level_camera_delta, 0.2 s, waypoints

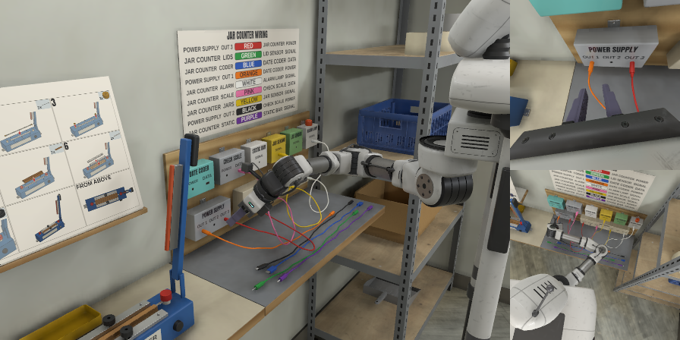R -64 515 1113, -66 71 25, 35 0 94, 28. Base. Camera 654, 0 32 95, 100 1 0

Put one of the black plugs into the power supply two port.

R541508497499479500500 B500500500
